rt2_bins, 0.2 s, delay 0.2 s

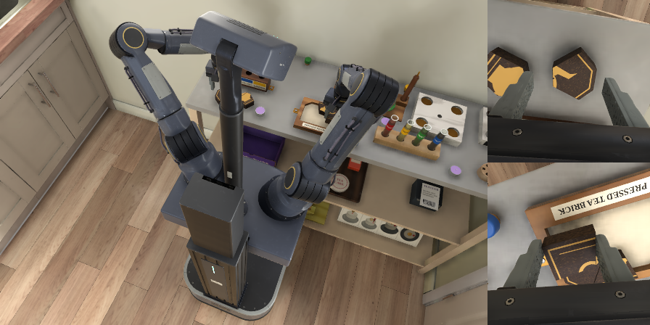R 421 -221 978, 0 0 -100, 20 98 0, 55. L 400 223 980, 0 -1 -100, -8 100 -1, 74. Base. Camera -478 -198 2045, 48 18 -86, 36 -93 1

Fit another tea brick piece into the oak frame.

0 128 128 128 128 128 128 142 128 128 128 129 128 129 84 128 128 128
